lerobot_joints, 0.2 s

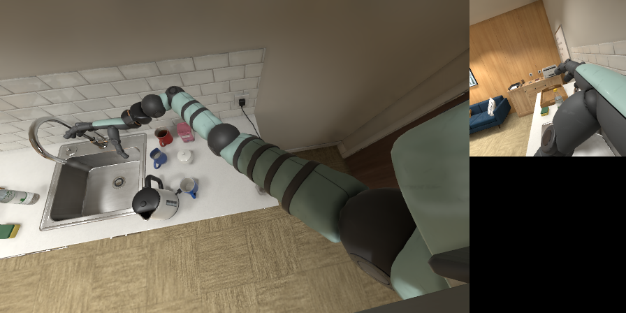R joints 56 53 40 -75 -12 62, 597 -346 425, 53 71 -46, 85 -44 31, 96, tips 16 -38 107, 29 132 104, 5 134 105, -19 133 102, -45 125 81. Torso joints 552. Base. Camera 190 -55 902, -7 -36 -93, -98 18 0
{"j1.pos": 56.3, "j2.pos": 53.5, "j3.pos": 40.3, "j4.pos": -75.0, "j5.pos": -11.6, "j6.pos": 61.6, "grip.pos": 100, "thumb_x.pos": 15.5, "thumb_y.pos": -37.9, "thumb_z.pos": 106.5, "index_x.pos": 29.0, "index_y.pos": 132.2, "index_z.pos": 104.4, "middle_x.pos": 5.0, "middle_y.pos": 133.6, "middle_z.pos": 105.5, "ring_x.pos": -19.0, "ring_y.pos": 133.2, "ring_z.pos": 102.0, "little_x.pos": -45.0, "little_y.pos": 125.0, "little_z.pos": 81.5, "t1.pos": 551.5, "forward.pos": 0.0, "left.pos": 0.0, "turn_left.pos": 0.0}

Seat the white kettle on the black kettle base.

{"j1.pos": 56.3, "j2.pos": 53.5, "j3.pos": 41.3, "j4.pos": -75.2, "j5.pos": -11.9, "j6.pos": 62.6, "grip.pos": 100, "thumb_x.pos": 15.4, "thumb_y.pos": -38.0, "thumb_z.pos": 106.4, "index_x.pos": 28.7, "index_y.pos": 132.4, "index_z.pos": 104.3, "middle_x.pos": 5.0, "middle_y.pos": 133.1, "middle_z.pos": 104.8, "ring_x.pos": -19.3, "ring_y.pos": 133.3, "ring_z.pos": 101.9, "little_x.pos": -44.5, "little_y.pos": 124.9, "little_z.pos": 81.7, "t1.pos": 536.2, "forward.pos": 0.0, "left.pos": 0.0, "turn_left.pos": 0.0}
